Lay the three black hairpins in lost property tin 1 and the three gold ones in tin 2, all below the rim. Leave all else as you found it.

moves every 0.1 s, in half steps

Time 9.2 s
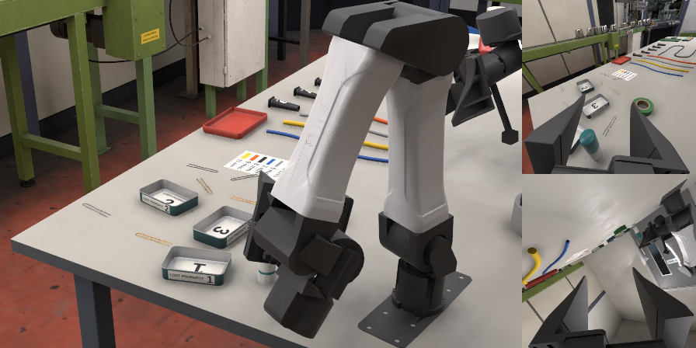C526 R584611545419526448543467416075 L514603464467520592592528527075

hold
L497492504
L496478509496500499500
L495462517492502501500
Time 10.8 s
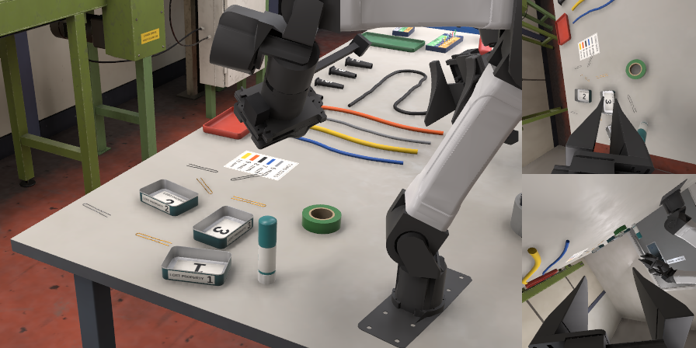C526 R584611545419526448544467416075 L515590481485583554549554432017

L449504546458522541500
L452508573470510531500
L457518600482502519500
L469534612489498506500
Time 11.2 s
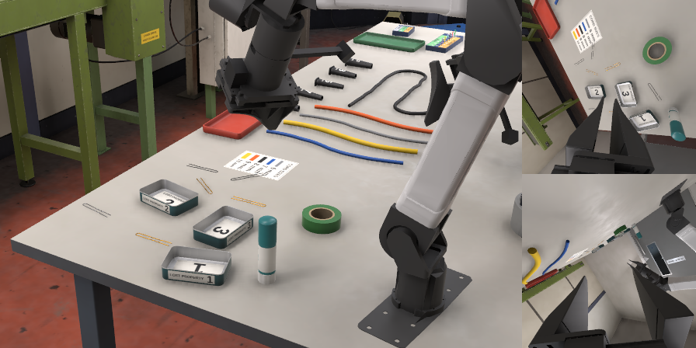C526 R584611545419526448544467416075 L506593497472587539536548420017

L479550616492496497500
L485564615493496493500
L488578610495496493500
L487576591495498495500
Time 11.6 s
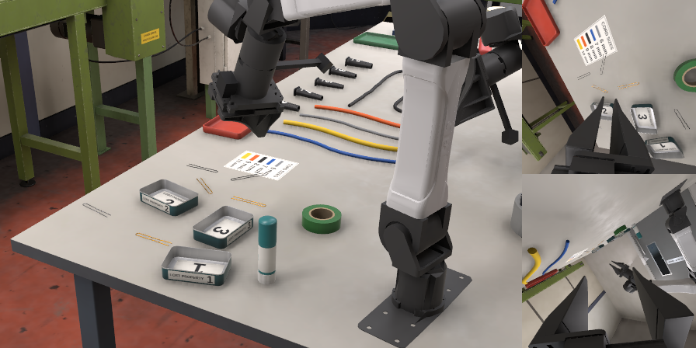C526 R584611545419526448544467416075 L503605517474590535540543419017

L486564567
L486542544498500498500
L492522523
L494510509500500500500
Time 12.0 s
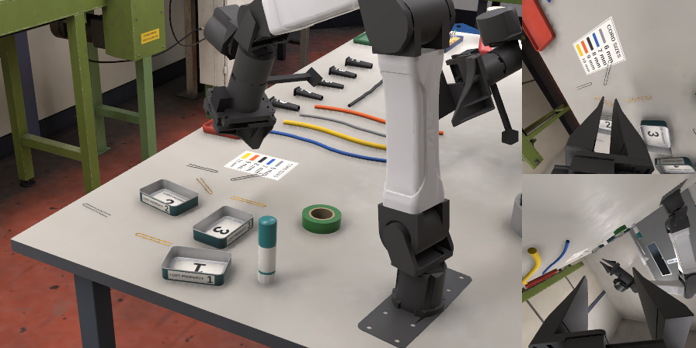C526 R584611545419526448544467416075 L501614526476591534541541418017

hold
hold
hold
L496516509493500495500
L493530517484502489500
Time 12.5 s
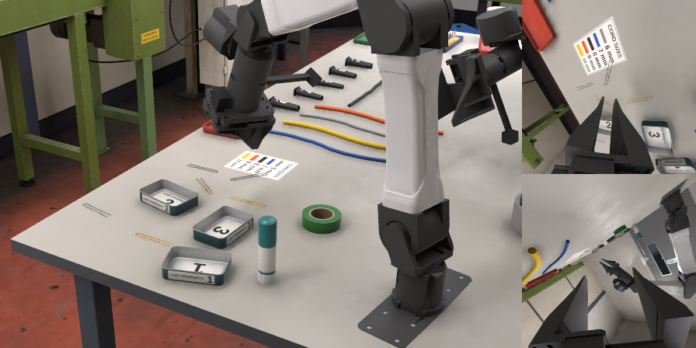C526 R584611544419526448544467416075 L501615527477592533541540418017

L487544524477504484500
L485550526473504481500
L485550526473504481500
L488546522473504481500
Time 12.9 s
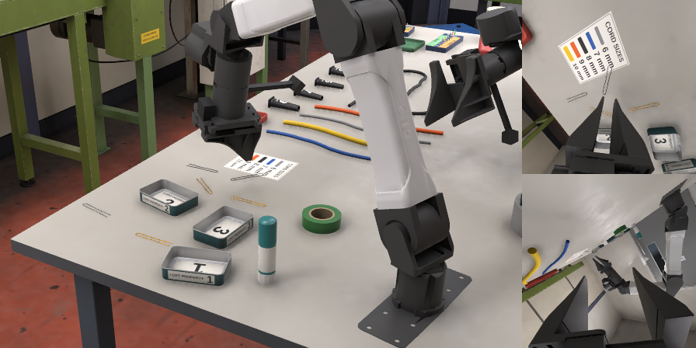C526 R584611545419526448543467416075 L498624532489598518543521412017

L493542517477504484500
L496536511482502489500
L499526504487502494500
L500516502
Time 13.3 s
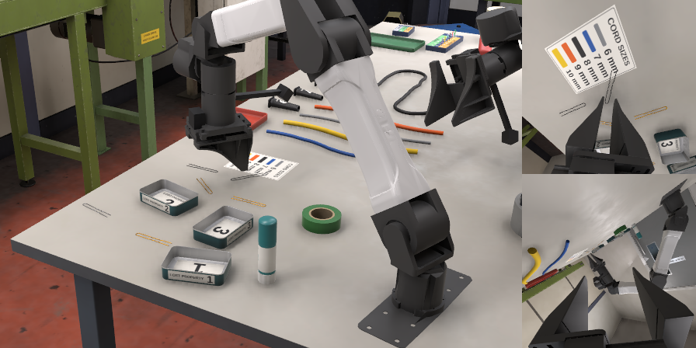C526 R584611545419526448543467416075 L496631534497600506543506410017

hold
hold
hold
L500514498496500497500
L500526498494502497500
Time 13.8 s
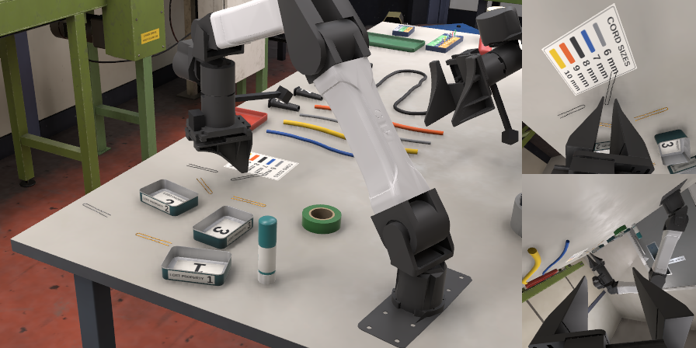C526 R584611544419526448544467416075 L496632534498600505543505410017

L502528500494502497500
L498522500
L500520500496500499500
L501524496494500499500
L501534492492500497500
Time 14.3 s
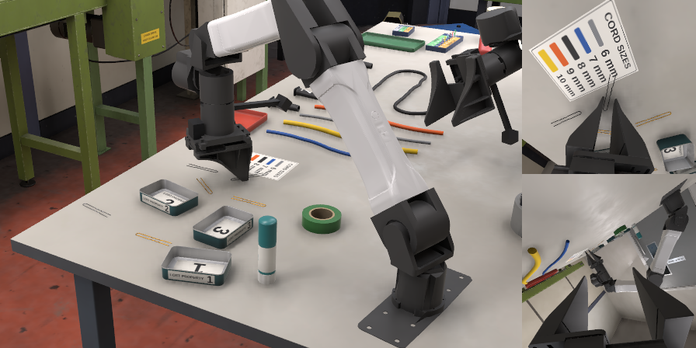C526 R584611545419526448543467416075 L497636534500600502543502410017

L504540491491500496483
L506542489
hold
hold
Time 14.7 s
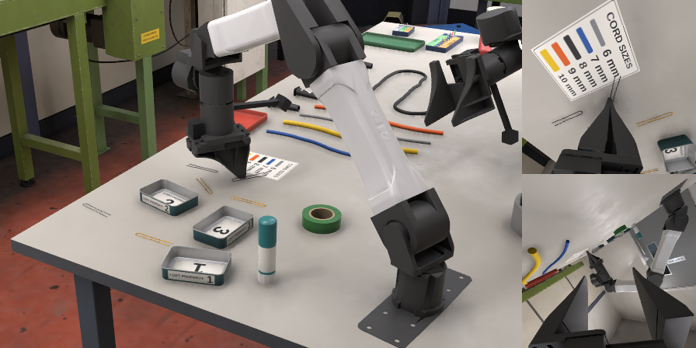C526 R584611545419526448544467416075 L496636534499600503543503410000

hold
L507542485
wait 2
L499494486500502502500
L489450482511504508500
L484428465518510515500
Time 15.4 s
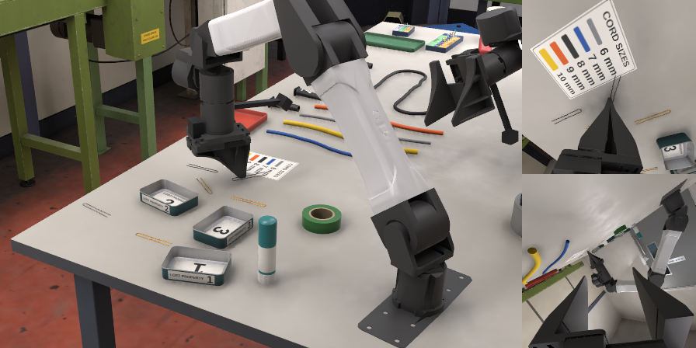C526 R584611545419526448544467416075 L496633533498600505541505409000

L473422448524514523500
L470436433525518529500
L473458424521520530500
L481478415515522531500
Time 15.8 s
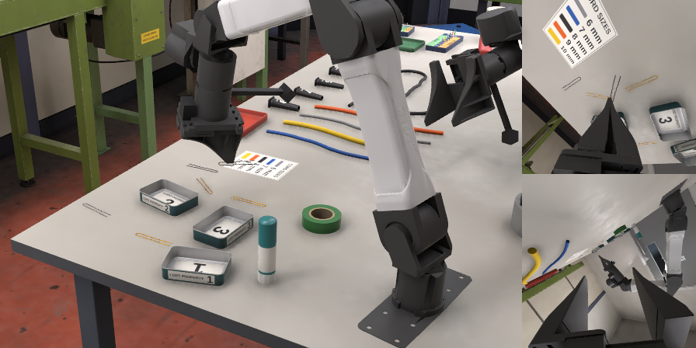C526 R584611545419526448544467416075 L490621520482596521528525407000

L486490408512522533500
L486496400508520536500
L484498389501520537500
L481504381489522528500
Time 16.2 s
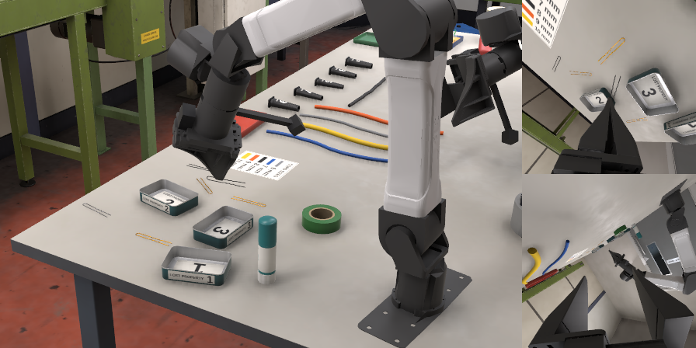C526 R584611545419526448543467416075 L487620503466589528511534406000

L477512372475522514500
L474518373465522492500
L479520380461522470500
L485518396463522459500
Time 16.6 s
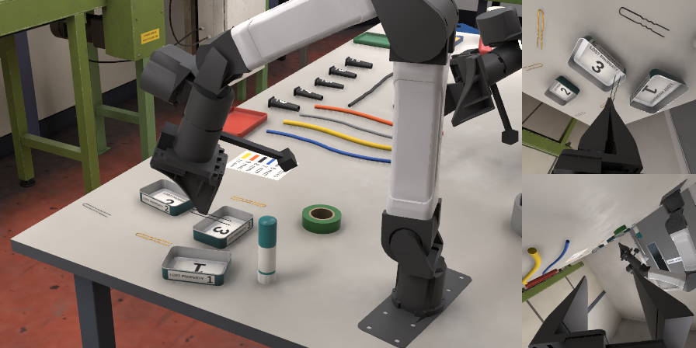C526 R584611545419526448544467416075 L482623475469594515493513401000

L490516411469518456500
L498516435479512462500
L500520457487508469500
L502518478493504480500
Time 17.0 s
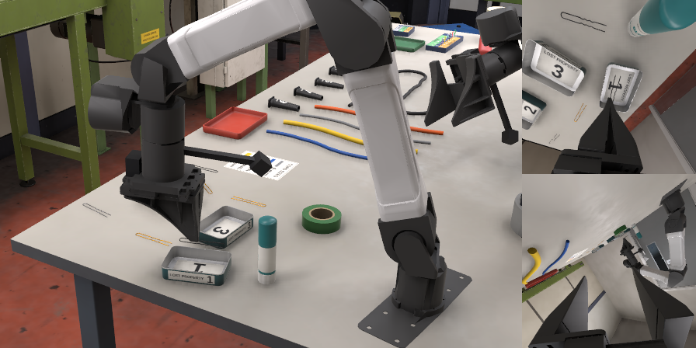C526 R584611545419526448543467416075 L481626462495600501485501401000

L500512490496502491500
hold
hold
hold
L497514495
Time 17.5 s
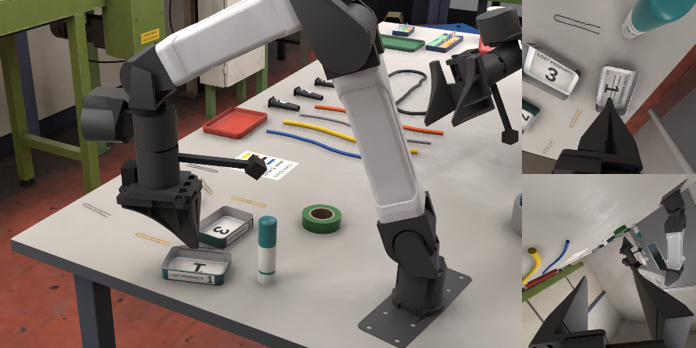C526 R584611545419526448544467416075 L481628461499600500484500401000

L497526493
L501532494
L501530494
L501526496
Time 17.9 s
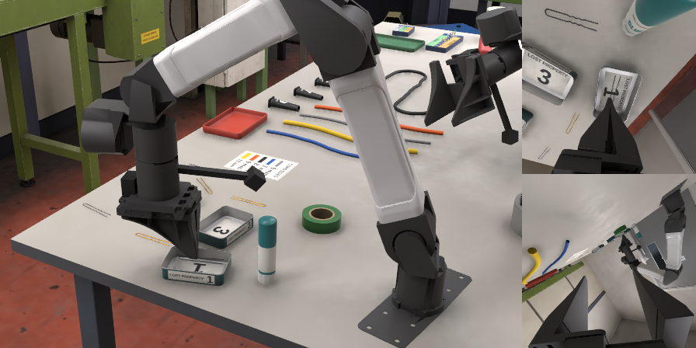C526 R584611545419526448544467416075 L481632460499600500484500401000

L501522496
L501516496
L501512496498500498514
hold
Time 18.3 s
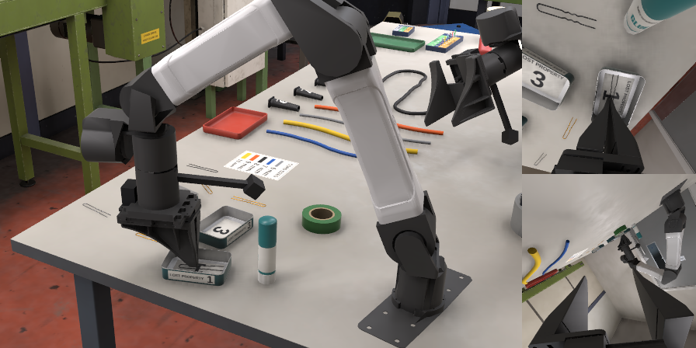C526 R584611545419526448543467416075 L481635460499600500484500401012

hold
hold
hold
hold
L502478498499506506500
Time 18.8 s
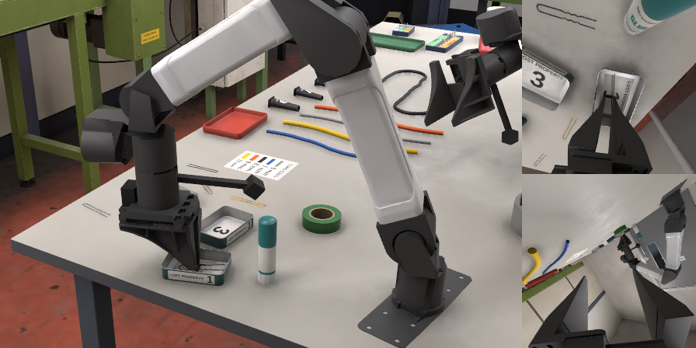C526 R584611545419526448544467416075 L481635460499600500484500401014

L506450503502512513500
L509438508504520525500
L514446513504528533503
L524460515503534537500
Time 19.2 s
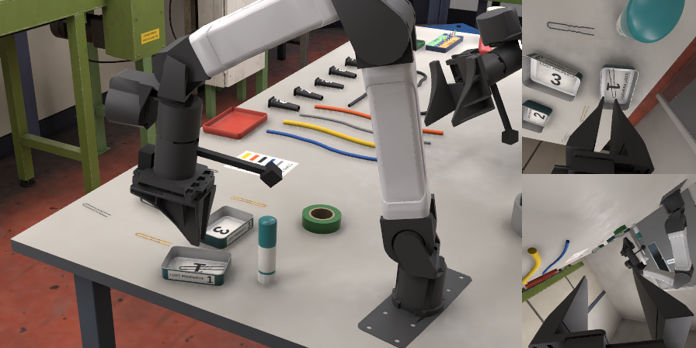C526 R584611545419526448544467416075 L483624462482598504469498405017

L528472515501538537500
L532482514497542538500
L538488517495548538500
L543494520489560528500
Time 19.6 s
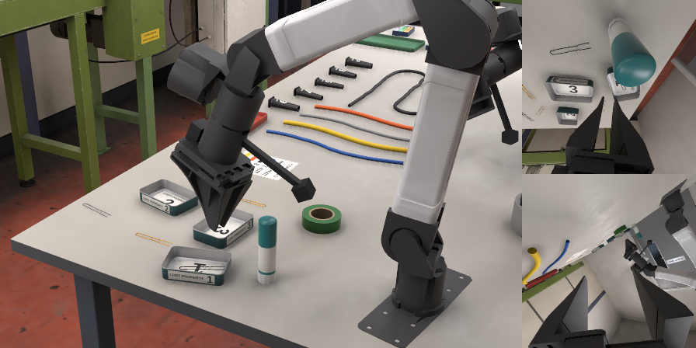C526 R584611545419526448544467416075 L489621466462592511447488416017

L547502523479568516500
L549508523467572500500
L549514521462570487500
L547514521457570480500
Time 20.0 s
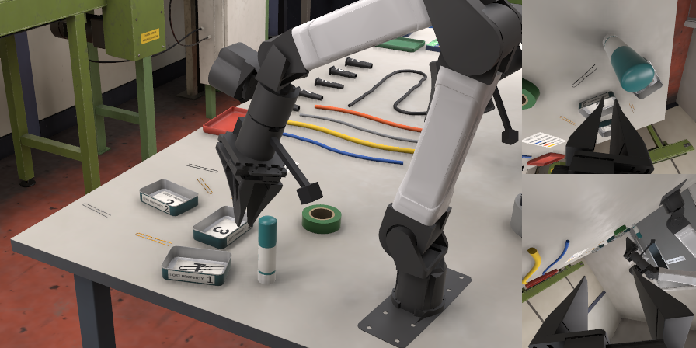C526 R584611545419526448544467416075 L500623471469594510412475460017

L545512520457570480500
L539514521459568478500
L536520517461564479500
L526526513469550480500
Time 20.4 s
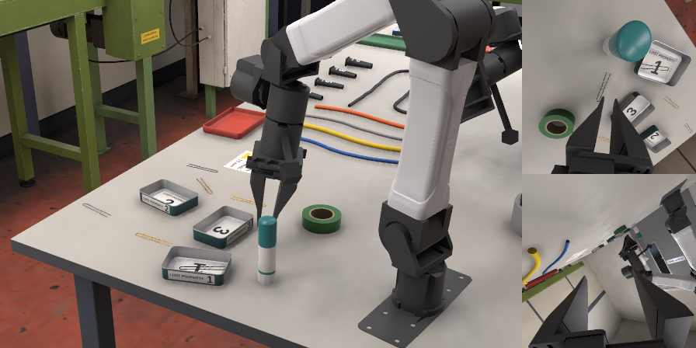C526 R584611545419526448544467416075 L507627475484599494402485509017

L519530510477534484500
L509524506486518489500
L503514505
hold
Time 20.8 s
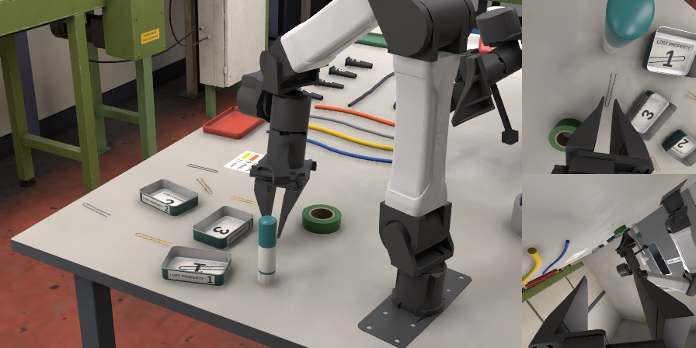C526 R584611545419526448544467416075 L510631476490599487402493521017

L500502502500502500500
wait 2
L497504495
L496508491498500500500
L498512491497500495500
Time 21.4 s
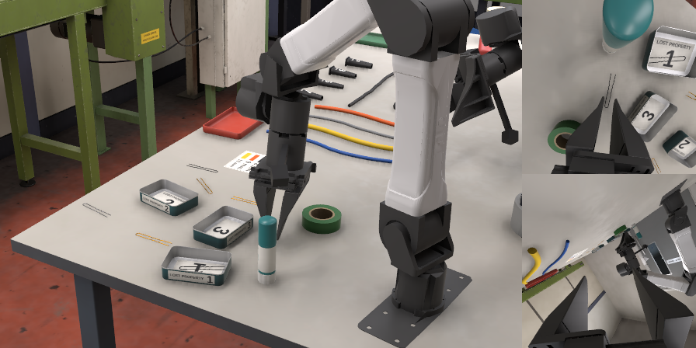C526 R584611545419526448543467416075 L509632475491599487402493521017

L497514495495500493500
L498516498
L498516502498500498500
L500514502499500496500
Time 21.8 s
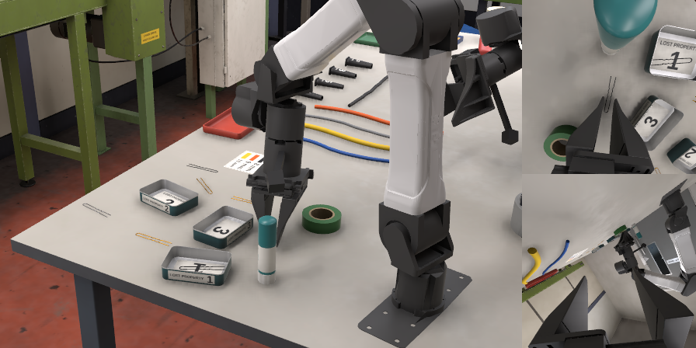C526 R584611545419526448543467416075 L509634474494599485402497521017

L504516501
L504514503501500496500
L504514501503500496500
L506514503503500496483
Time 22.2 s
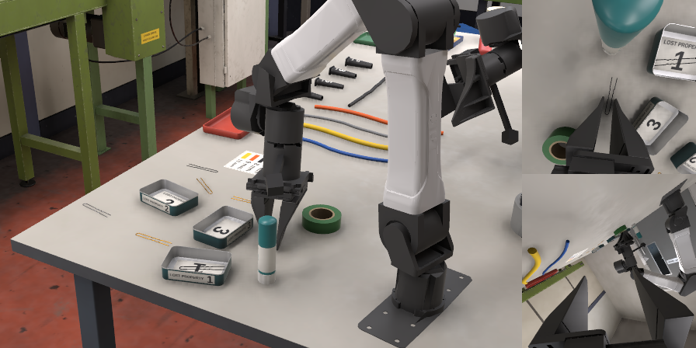C526 R584611545419526448544467416075 L509636474495599485402498521015

hold
L508514499501500494500
hold
hold
L506514501
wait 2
L504500501502500500517
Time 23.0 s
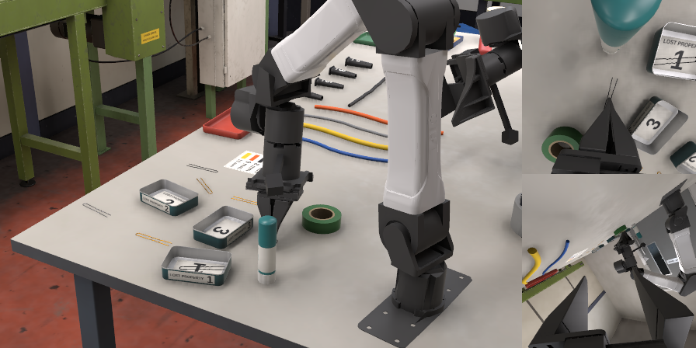C526 R584611545419526448544467416075 L509636474495599485402498521000

L500486500501502504500
L498480500505500507500
L500478502507500507500
L500480502
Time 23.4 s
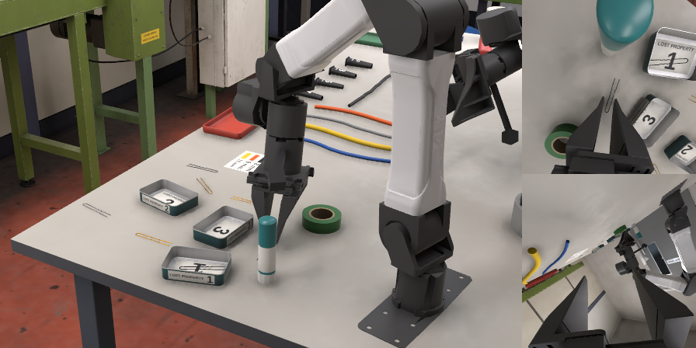C526 R584611545419526448544467416075 L509633474492599486402495521017

L500486502503500505500
hold
hold
hold
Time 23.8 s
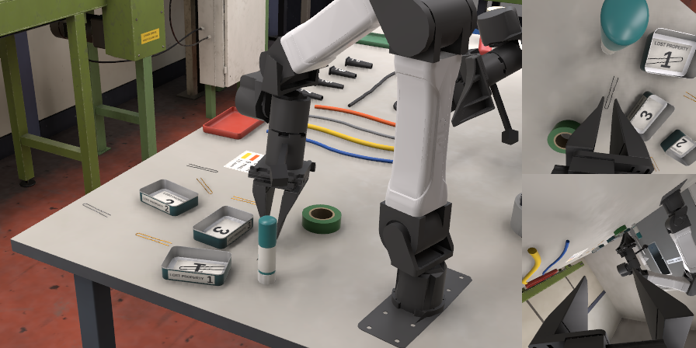C526 R584611545419526448544467416075 L509631475489599488403492521017

L494502497498508500500
L489506496498514500500
L492512497496514497500
L497516493493508495500
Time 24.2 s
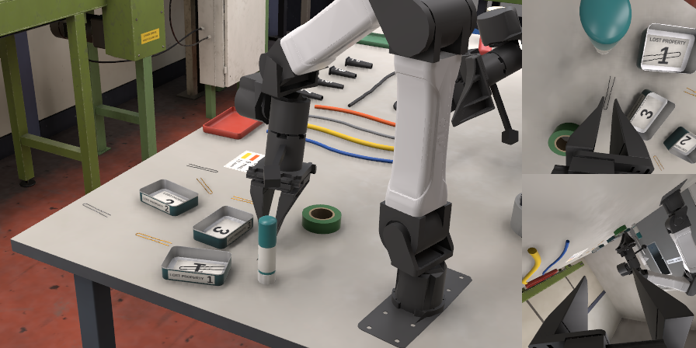C526 R584611545419526448544467416075 L508632475489599488404493528017

L499520494493504493500
L499520496
L500516498498500498500
L504516501499500496500
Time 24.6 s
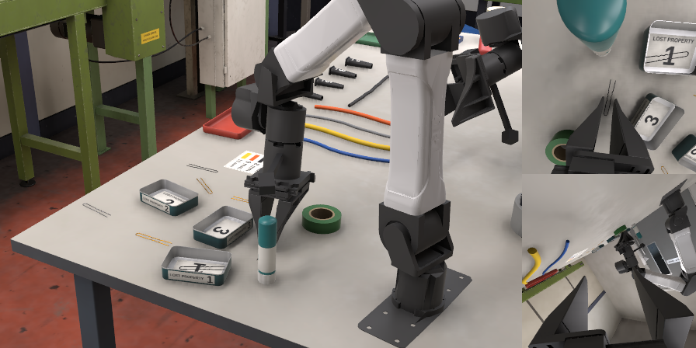C526 R584611545419526448543467416075 L508635474492599486405497530017

L506516499499500494500
L508516499501500494500
L508516499501500494483
hold
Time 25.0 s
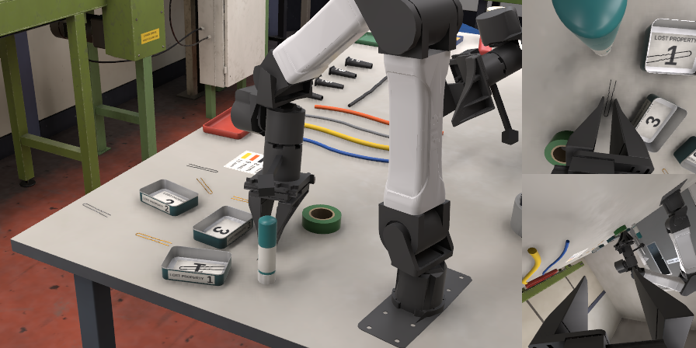C526 R584611545419526448543467416075 L508636474493599486404498529013

hold
hold
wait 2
L504502499500500500517
L500488498501500504500
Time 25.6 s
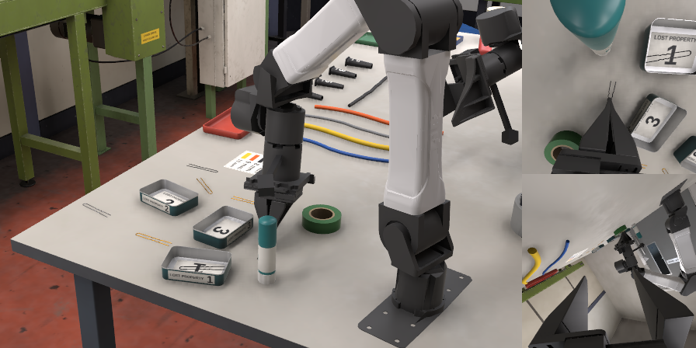C526 R584611545419526448544467416075 L508635474493599485405498530000

L498478500503500507500
L500476500505500507500
L500480500505500507500
L500486502
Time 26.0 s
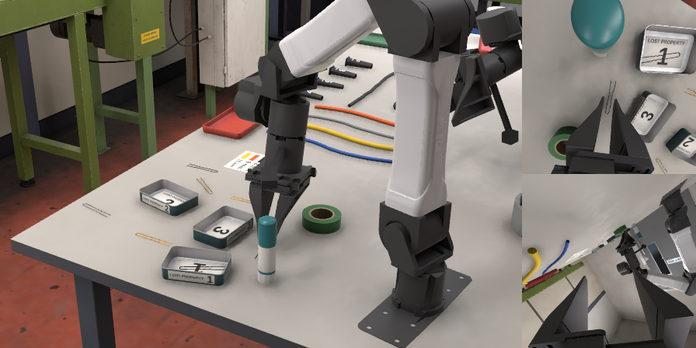C526 R584611544419526448544467416075 L507631474489599488405493530017

hold
hold
hold
L496508501498498498500
L493518505497496493500
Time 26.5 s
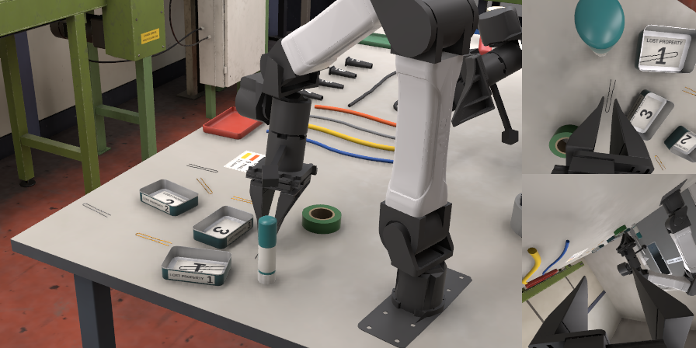C526 R584611545419526448544467416075 L507631474489599488405493529017

L497522504495496493500
L498518502497498495500
L500514500499500496500
L502514502501500496500
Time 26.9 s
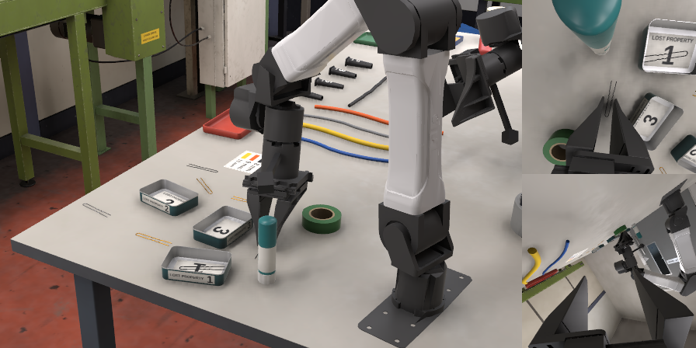C526 R584611545419526448543467416075 L507635474493599485404497529017

L506514503501500496500
L508514501501500494500
L506516499501498494483
hold
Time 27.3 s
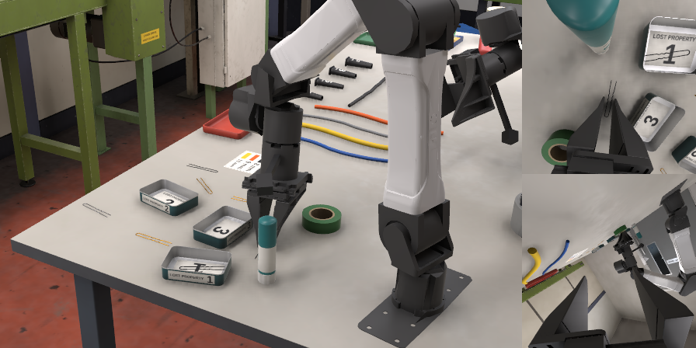C526 R584611545419526448544467416075 L507636475493599486404498528005

hold
hold
hold
hold
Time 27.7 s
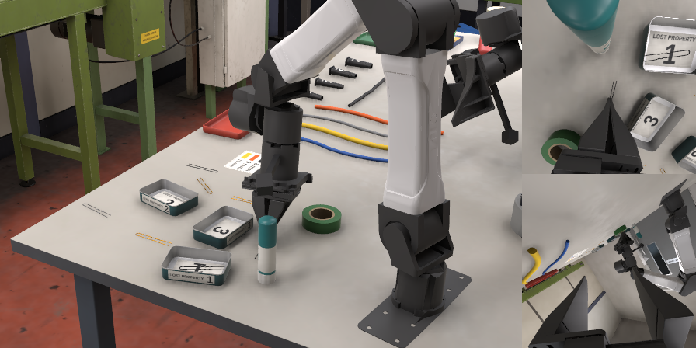C526 R584611545419526448544467416075 L507636475493599485404498528000

L498482500507494505500
L489450496513486517500
L474434489526466525500
L463440481533446528500
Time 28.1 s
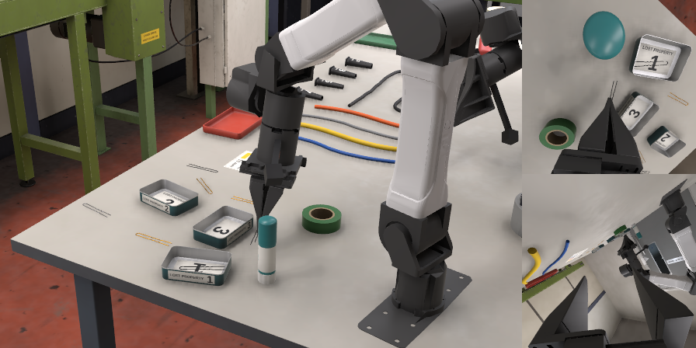C526 R584611545419526448543467416075 L505628473485599492402486517000

L458458476538434527500
L454472473540428526500
L451484469537426521500
L447490466532424514500
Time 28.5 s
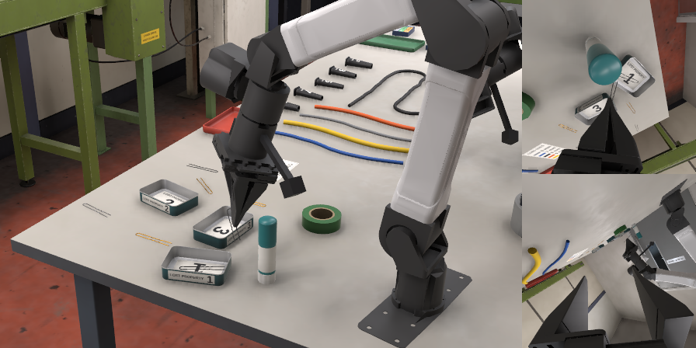C526 R584611545419526448544467416075 L494621467466594506413472459000

L451496467517428497500
L457498468501438482500
L462504475493450472500
L472510477488458467500
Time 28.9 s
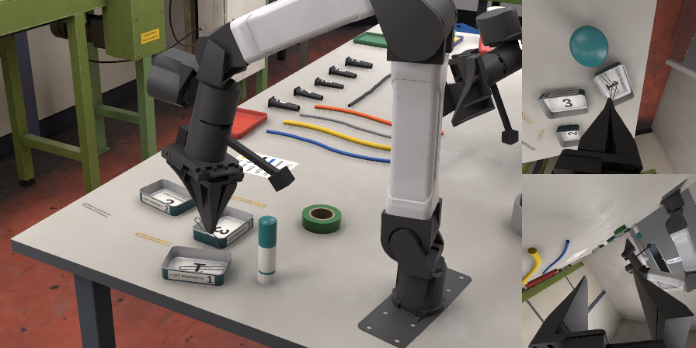C526 R584611544419526448544467416075 L486621462475597497432480429000

L479516480484464465500
L485522481484470465500
L488526486487478469500
L494528489490486478500
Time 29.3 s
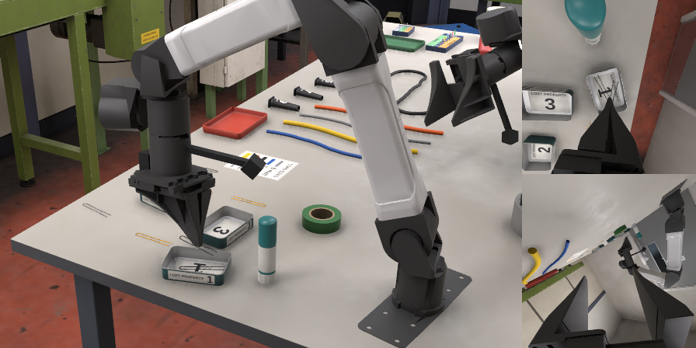C526 R584611545419526448543467416075 L483626458502599484445487417000

L497520495494492487500
L498512498
L496506499
hold
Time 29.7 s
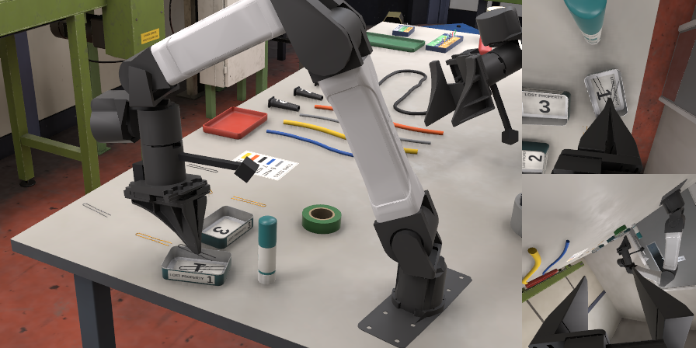C526 R584611545419526448544467416075 L482628458506598482446488417000

hold
hold
L498512498498500500500
L498522498
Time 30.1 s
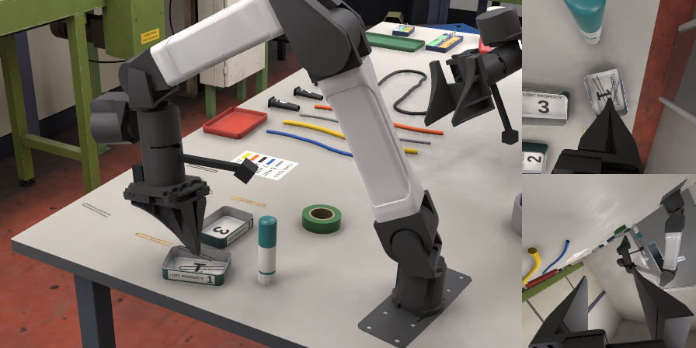C526 R584611545419526448544467416075 L482629458505598482446488417000

L499528496
L501528496
L500524498
L500520498
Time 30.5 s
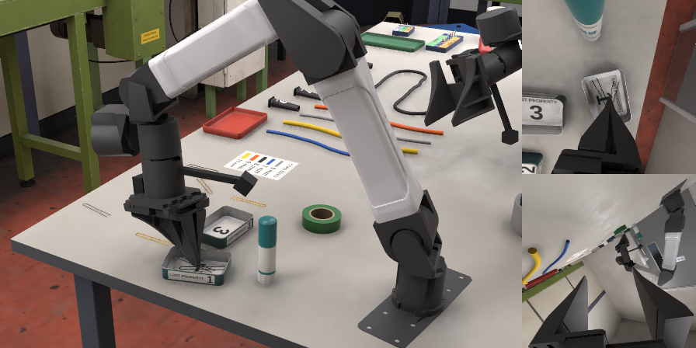C526 R584611545419526448544467416075 L482634458506598482446488417000

L500514498
L500510498500500498514
hold
hold
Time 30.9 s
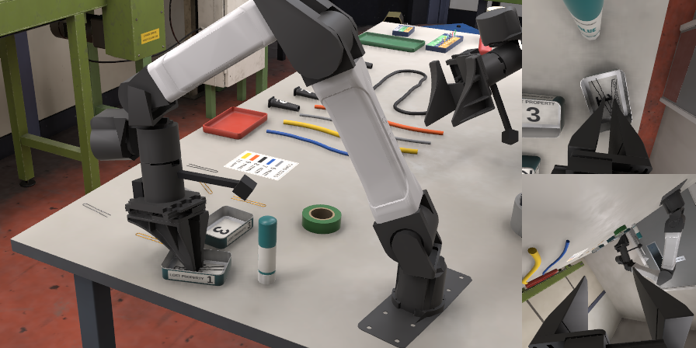C526 R584611545419526448544467416075 L482635458506598482446488417014

hold
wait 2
L493472515503500507500
L486444534509500518500
L479434557522498535500
